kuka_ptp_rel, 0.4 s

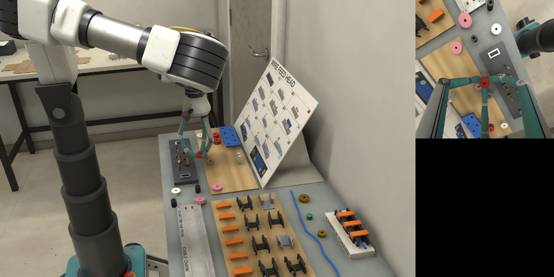R joints 76 31 -115 125 60 -73 -20, 382 -30 65, 0 0 -100, -53 85 0, 21, tips 0 -17 198, 14 9 199, -15 9 199. Torso joints 485. Camera 278 -1098 715, 11 87 -49, 99 -15 -5

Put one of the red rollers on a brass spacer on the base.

PTP_REL {A1 -1.93, A2 -1.28, A3 -0.82, A4 2.00, A5 -2.71, A6 -1.15, A7 3.95}
GRIP(6.4)
